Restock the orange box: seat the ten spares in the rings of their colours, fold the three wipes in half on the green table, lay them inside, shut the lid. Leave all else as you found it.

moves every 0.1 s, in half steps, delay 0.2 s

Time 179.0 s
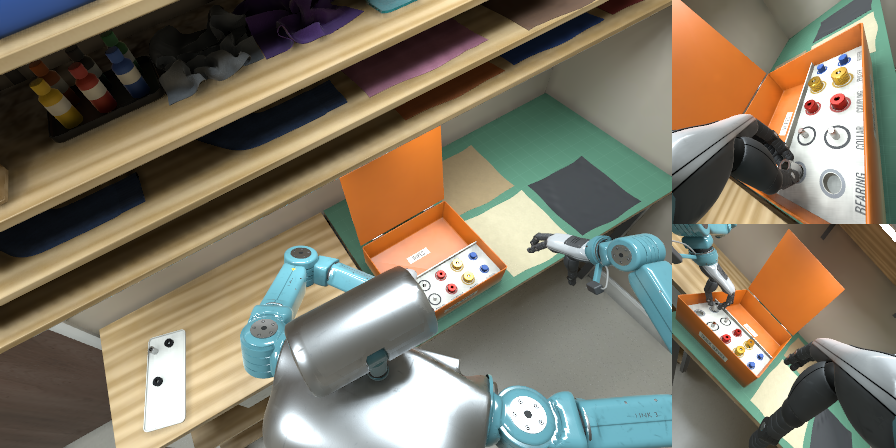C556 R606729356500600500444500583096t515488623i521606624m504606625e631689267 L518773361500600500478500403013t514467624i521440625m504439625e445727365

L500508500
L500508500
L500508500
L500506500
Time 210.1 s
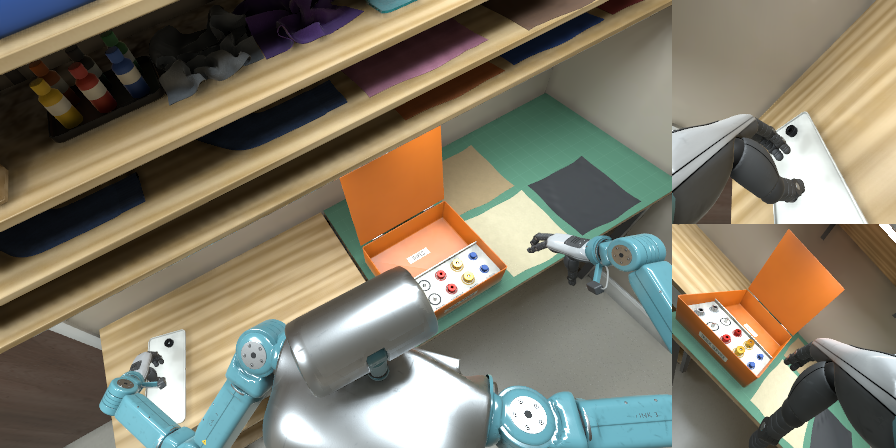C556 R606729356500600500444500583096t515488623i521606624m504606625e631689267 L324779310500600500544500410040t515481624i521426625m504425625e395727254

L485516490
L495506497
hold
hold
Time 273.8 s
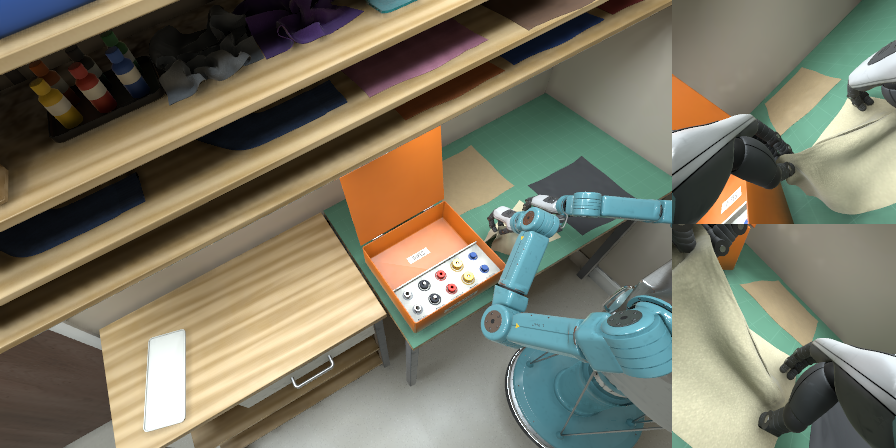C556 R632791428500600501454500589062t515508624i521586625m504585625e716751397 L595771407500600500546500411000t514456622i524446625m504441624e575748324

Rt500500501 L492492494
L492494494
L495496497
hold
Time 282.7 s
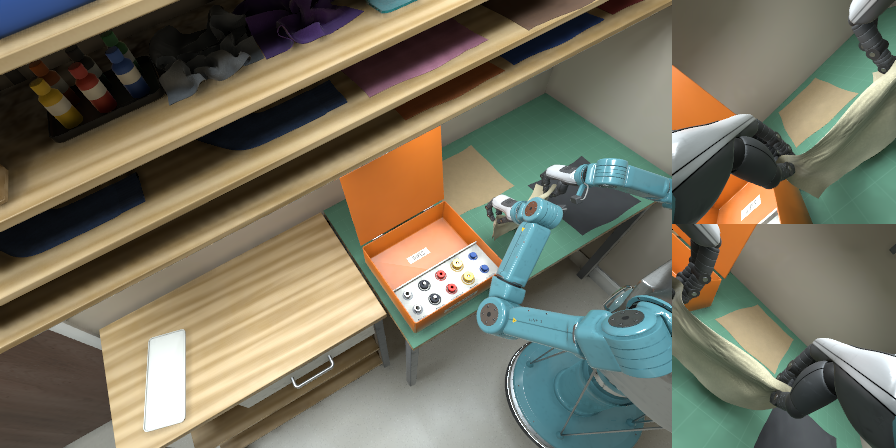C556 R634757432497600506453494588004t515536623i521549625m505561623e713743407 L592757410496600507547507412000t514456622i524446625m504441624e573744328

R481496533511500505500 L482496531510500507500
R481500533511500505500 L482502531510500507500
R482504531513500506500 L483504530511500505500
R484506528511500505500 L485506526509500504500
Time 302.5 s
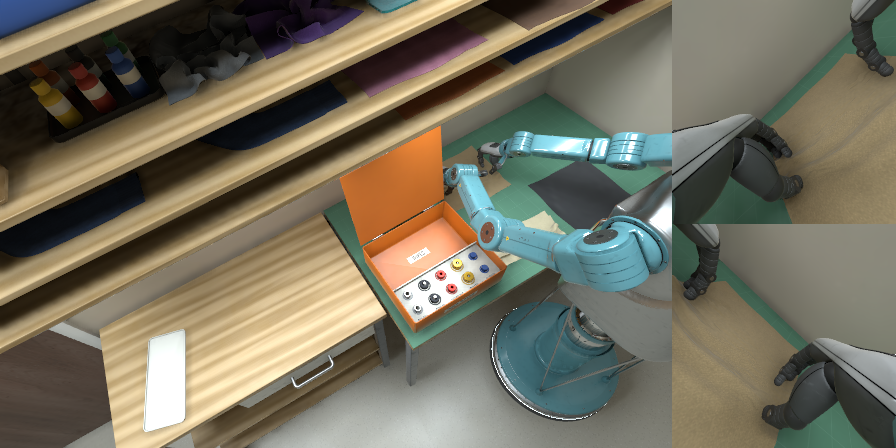C556 R604791491499600500454499589037t515518624i521558624m504582625e676721434 L561791470500600500545500411032t516474623i521434625m504420625e580725377

Ri500497499m500493499 L500512496t500497500i500503500m500507500
R505512498t500506500i500497500 Lt500498500
Ri500497500m500496500 Lt500498500i500502500m500507499
Rt500506499i500497500m500496500 Lt500497499i500503499m500508499
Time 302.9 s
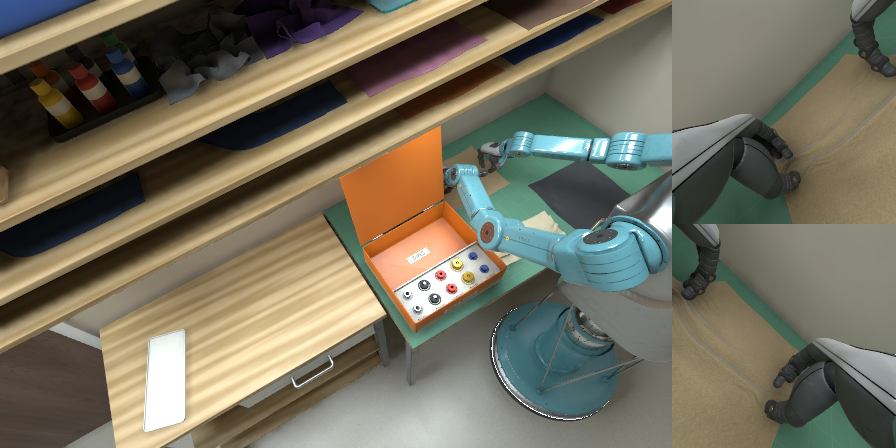C556 R604791491499600500454499589027t515523623i521555623m504577624e676721434 L561791470500600501545501411025t516470623i521437624m504422625e580725378

Rt500506499i500497500m500496500
R504510502t501507499i500497500 L500514496
Rm500497500
Rt501508499i500498500m500497500 Lt500499500
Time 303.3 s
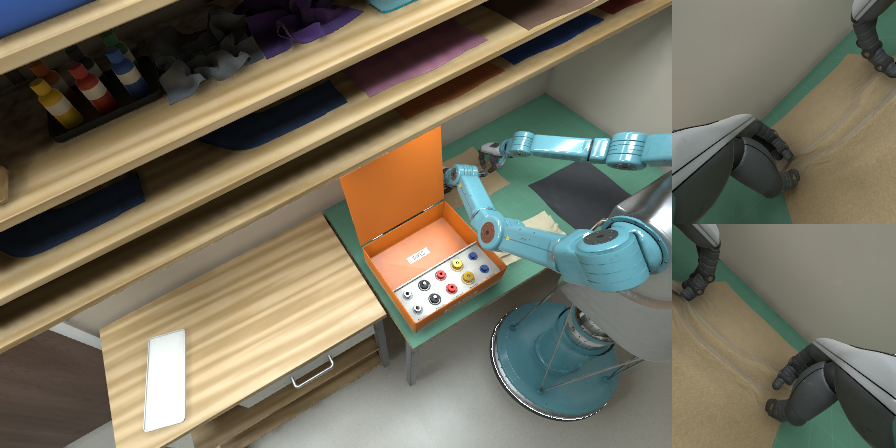C556 R604791491499600500454500589023t515525624i521551623m504573624e676721434 L561791470499600501545501411020t516467622i521440624m504425625e580725378

Ri500498500m500497500
Rt500509499i500498500m500497500
Ri500498499m500497500 Lt500499500i500501500m500505500
Rt500509498i500498499m500497500
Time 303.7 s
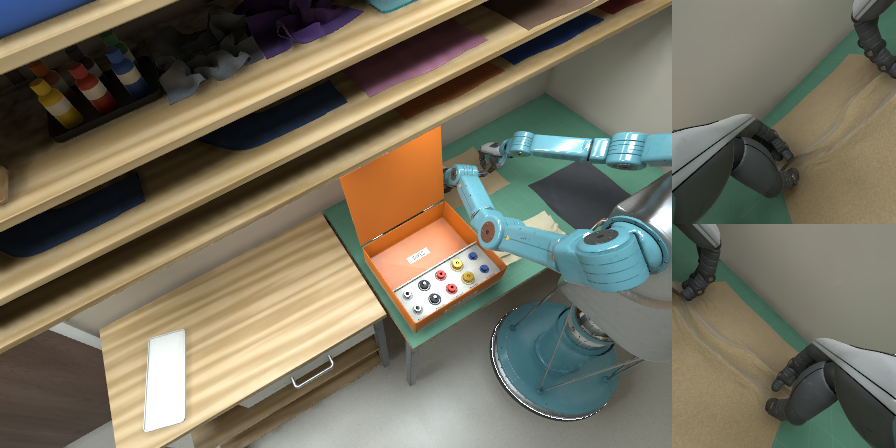C556 R604791491499600500454500589019t515526624i521548624m504570624e676721434 L561791470499600501545502411018t516466622i521441623m504426625e580725378

R504510502t501509498i500498500m500497500 Lm500506500
Rt501509498 Lt500499500
Ri499498500m500498500 Li500501500
Rt500506499m500498500 Lt500499500
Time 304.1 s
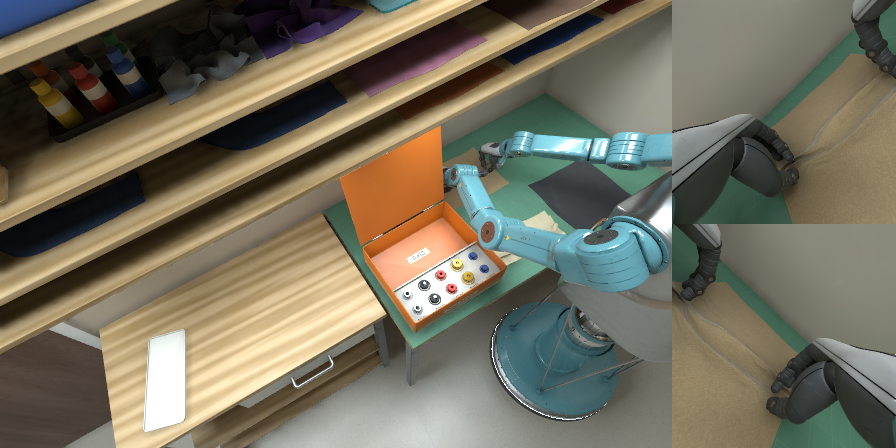C556 R604791491499600500454500589013t515529623i521546623m504568624e676721434 L561791470499600501545502411017t516465622i521441623m504426625e580725378

Ri500498500
Rm500497500 Lt500499500m501506499
Rt501506499i500497499m500497500 Li500501500
Rt501506499m500496500
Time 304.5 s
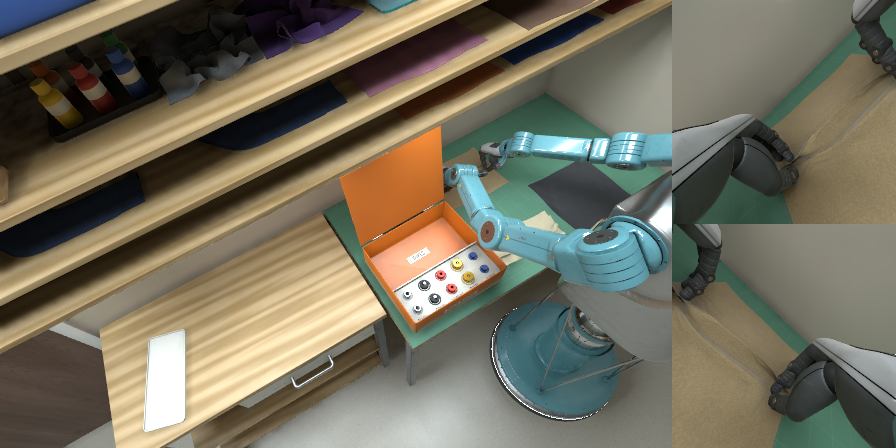C556 R604791491499600500454499589008t515533623i521545624m504566624e676721434 L561791470499600501545502411015t516464622i521442623m504427625e580725378

Rt501507499i500497499 L502514492
Rm500497500 Lt500499500
Rt501507499i500497499m500498500 Lm500506500
Rm500498500
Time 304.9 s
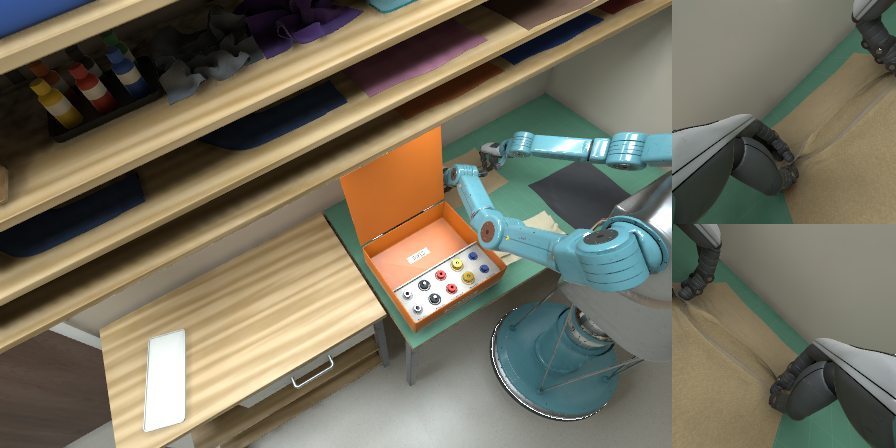C556 R604791491499600500454500589004t515534623i521544623m504562624e676721434 L561791470499600501545502411013t516464622i521443623m504427625e580725378

R504506502t501504499i499501500m500501500 L502510492t499502501i500498501m500504500
R503500504t501493500i501514503m500509501 L502506492t499511502i500489502m500499500
R503494504t500482501i500531503m500516501 L501500494495498497500t499520502i500480502m500494500
R501488503501500498500t500480501i501532502m500516501e507494512 L500494496t499520501i500480501m500493500
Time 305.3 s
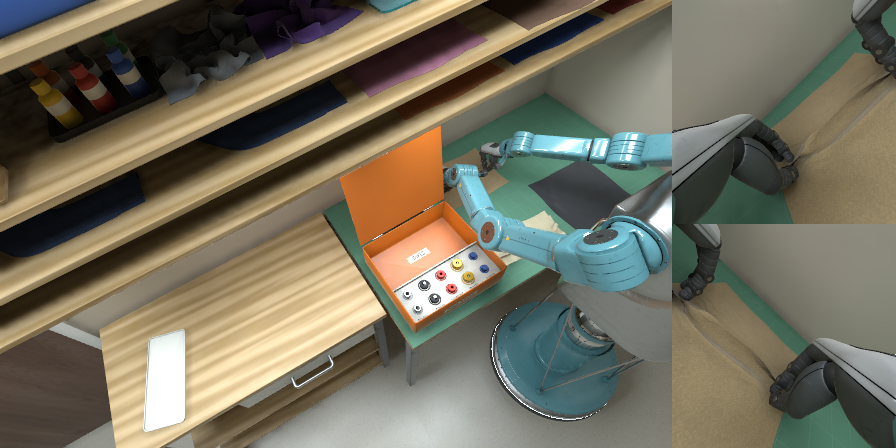C556 R604791491499600500454500589007t515534623i521546624m504564625e676721434 L561791470499600501545501411018t516466623i521440625m504427625e580725377

R499486502i499521499e506492514 L498490499i500485500m500493500
R498486504i499511499 L497486501m500497500
R501486503 L497486501498500499500i500498500
R501486503498500499500 L500486500i500501500
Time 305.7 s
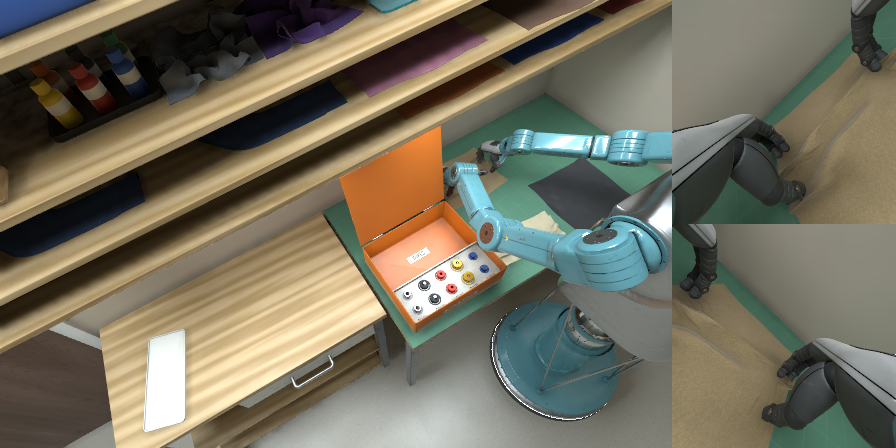C556 R604788492500600500454500589049t515514624i521577625m504580626e678721436 L561789469500600499546499411051t515485624i521419625m504419625e579725377

R500490500i500502500 L500490500i500501500
L500496500
R500500500
L500500500
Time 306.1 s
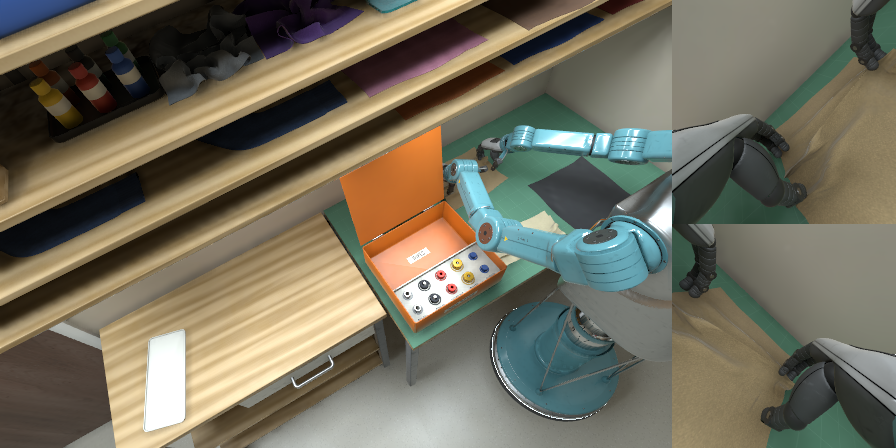C556 R605786492501600499454501589052t515513624i521580625m504580626e678720437 L561786469501600498546498411052t515486624i521420625m504419625e579725377

hold
Lt501499500i500501500m500501500
Lt501493500i500507500m500507500
L499502502t500488500i500512500m500512500
L498502504t500496500i500503500m500501500
L498502504502500501500t500501500i500501500m500501500
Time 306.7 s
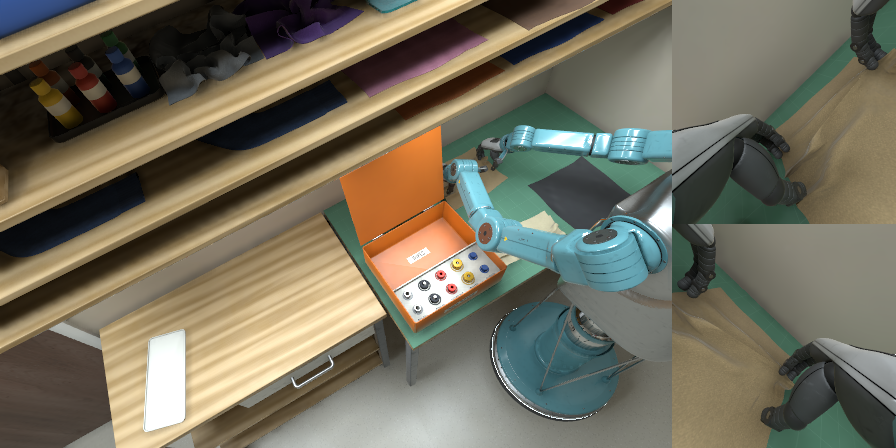C556 R605786492501600499454501589052t515513624i521580625m504580626e678720437 L561787469501600498546498411044t515483624i521424625m504424625e579725377

Lt500498500i500503500m500504500
Ri501500500 L500502500i500505500m500505500
L500502500t500496500m500504500
L500504500503502499500t500497500i500503500
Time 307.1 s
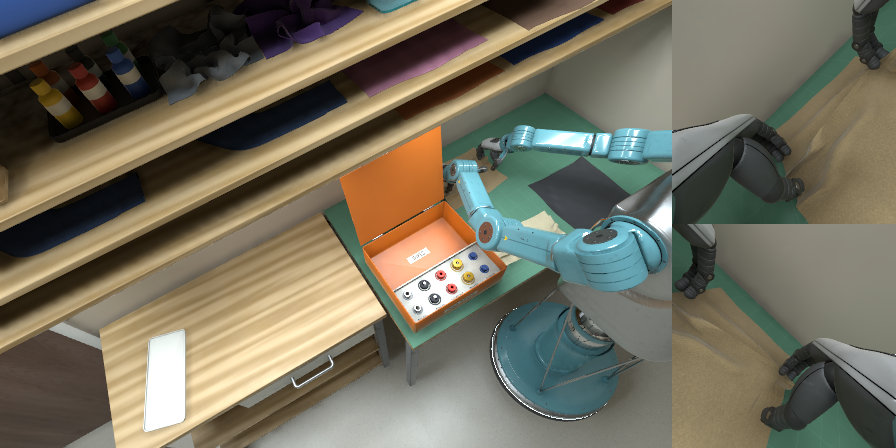C556 R605786492501600499454501589052t515513624i521580625m504580626e678720437 L560787470500600499546499411033t515478624i521430625m504430625e579725377

Ri499500500 L500504500t501489498i500508498m500504499
Ri499500500 L500504500500500500500t500499500i499500500m500501500
Li500498500
L500502500i500496501
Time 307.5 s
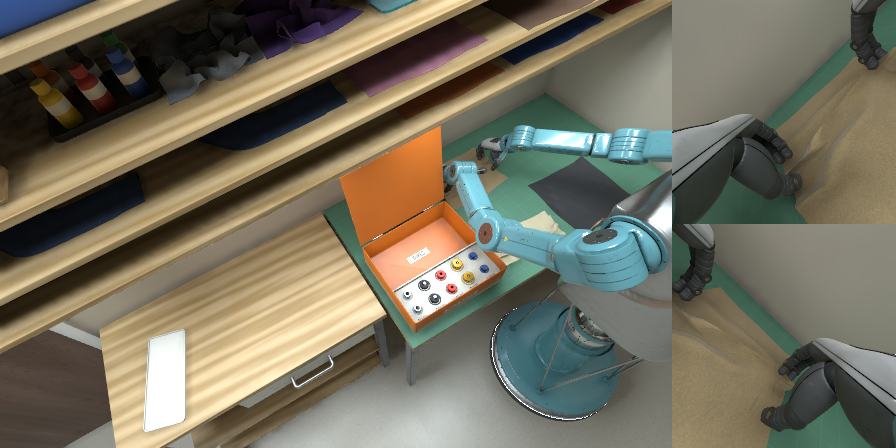C556 R605786492501600499454501589052t515513624i521580625m504580626e678720437 L560788470501600500546500411021t516471623i521436625m504433625e579725377

Lm500499500
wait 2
L500502500
L500510500
L500514500
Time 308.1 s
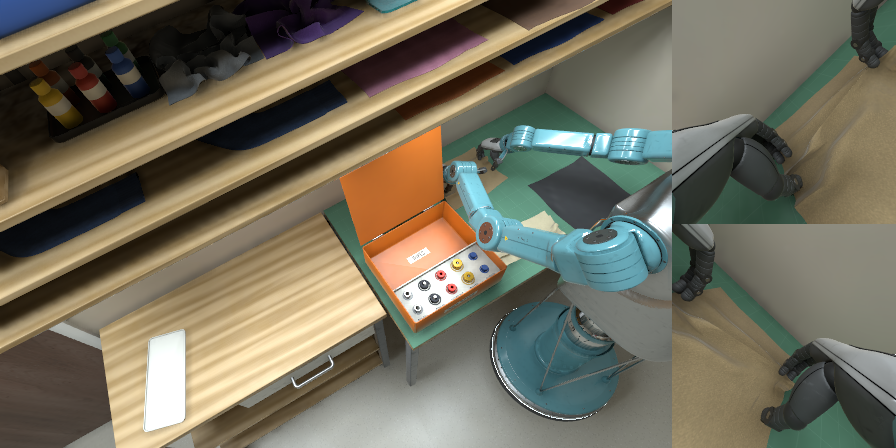C556 R605786492501600499454501589052t515513624i521580625m504580626e678720437 L560788470501600500546499411028t515475624i521432625m504432625e579725377

L500514500
L500510500
L502508501
L500508500
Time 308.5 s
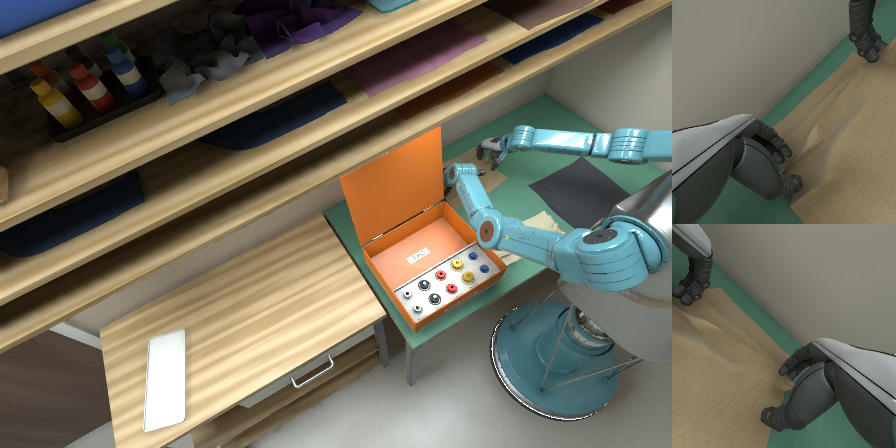C556 R605786492501600499454501589052t515513624i521580625m504580626e678720437 L560790470500600500546500411028t515475624i521432625m504432625e580724378

L500510500
hold
Lt500499500i501498500
L501508498
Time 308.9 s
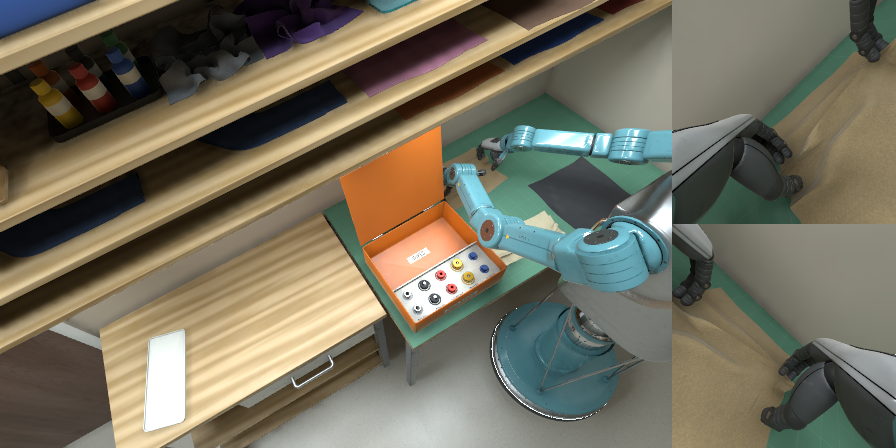C556 R605786492501600499454501589052t515513624i521580625m504580626e678720437 L560791470500600500546500411028t515476624i521433625m504432625e580724379

Lt500498500i501497501m500499501
hold
Li500497501
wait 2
Lt500495500i500503500m500503500
Lt500494500i500504500m500505500
Li500505500
Lt501498500i500505500m500505500
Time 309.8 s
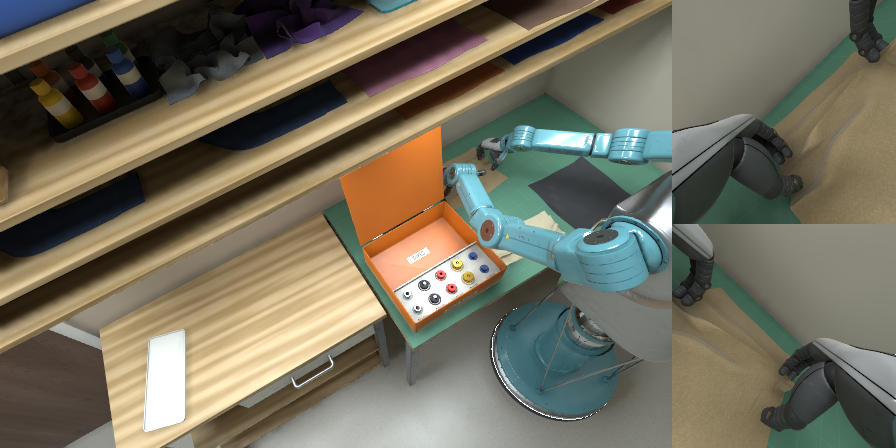C556 R605786492501600499454501589052t515513624i521580625m504580626e678720437 L560790470500600500546500411027t515475625i521433625m504433625e580724379

Li500506500m500505500
Lt501499499i500507499m500505500
Li500503499m500505500
Lm500505500
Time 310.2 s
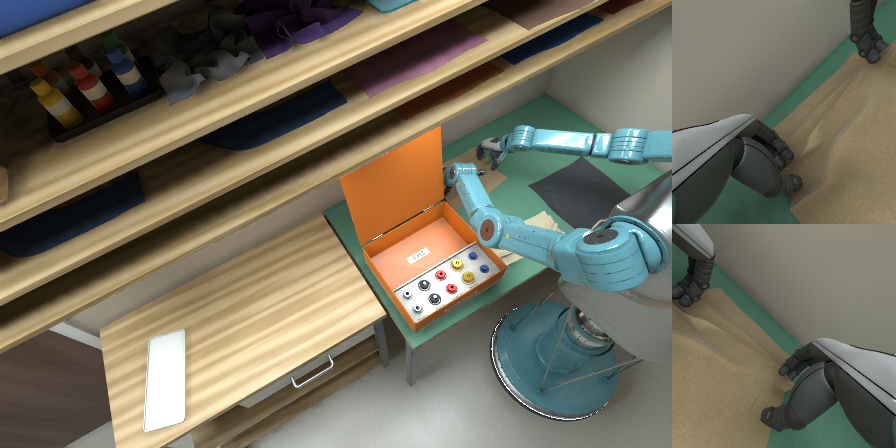C556 R605786492501600499454501589052t515513624i521580625m504580626e678720437 L560790471500600501546500411020t515474625i521438626m504440625e580724379

Lm500505500
Lt500498500m500501500
Lt501489498i499506498m500504498
Lt500497500i500502500m500502499
L501510494t500496501i500503501m500501500
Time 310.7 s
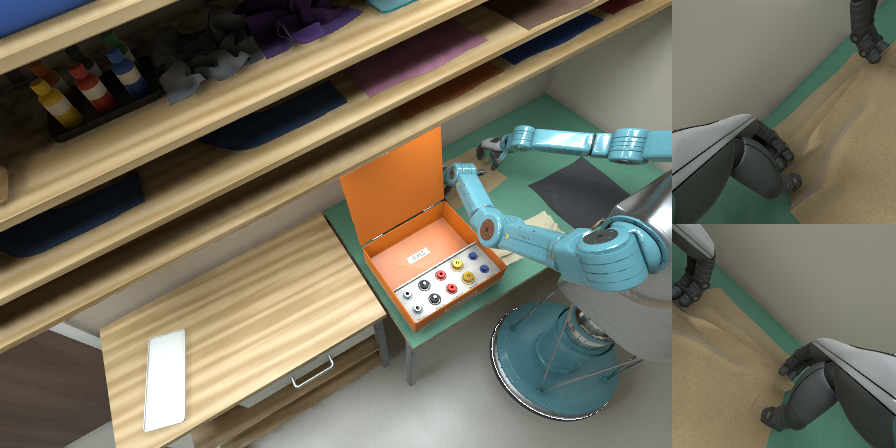C556 R605786492501600499454501589052t515513624i521580625m504580626e678720437 L560790471500600501546501411016t515472624i521440625m504443626e580724379

hold
L501510494t500496500i500504500
Lt500494500i500506500
Lt500494500i500502500
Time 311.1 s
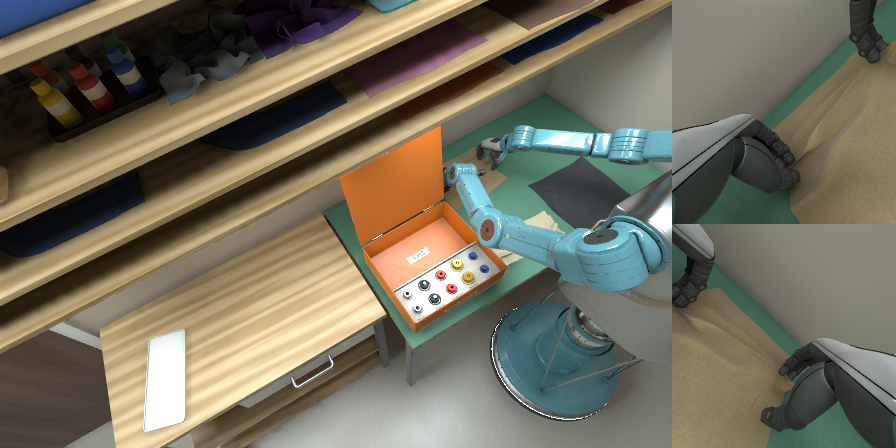C556 R605786492501600499454501589052t515513624i521580625m504580626e678720437 L560790471500600501546501411009t516467625i521443626m504443625e580724379

Lt500495500i500501499
Lt500494500
Lt500493500
L500512496t500494499i500502499m500501499
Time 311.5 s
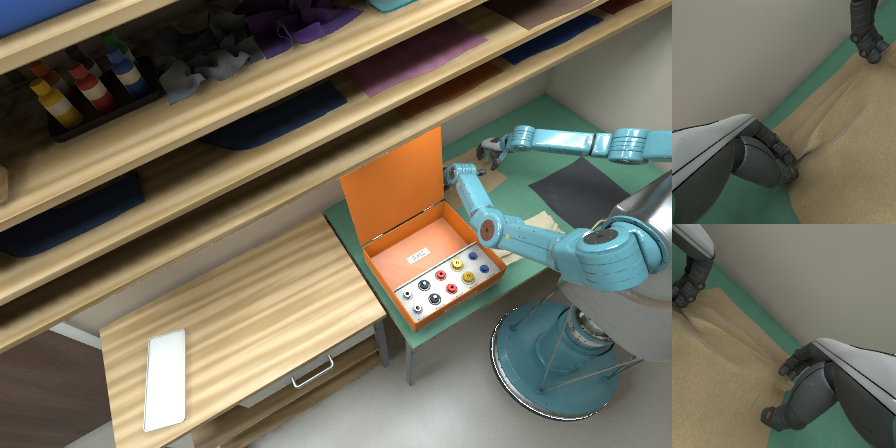C556 R605786492501600499454501589052t515513624i521580625m504580626e678720437 L560790471500600501546501411003t515462625i521444626m504444625e580724379

Lt501488495i499509497m500505498
L499510497t502480491i499515495m500508497
Lt503475488i499518493m501508497
Lt503476489i499517493
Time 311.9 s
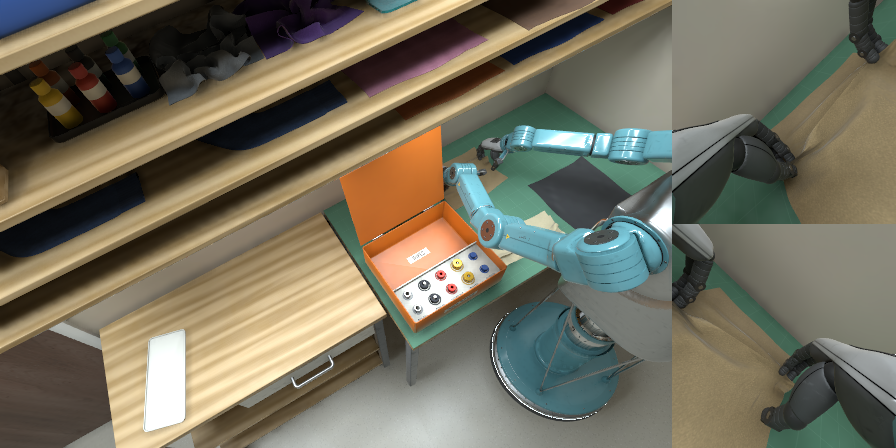C556 R605786492501600499454501589052t515513624i521580625m504580626e678720437 L561790470501600500546500411000t515458625i521445626m504447624e580724379

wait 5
L502510496
hold
hold
hold
hold
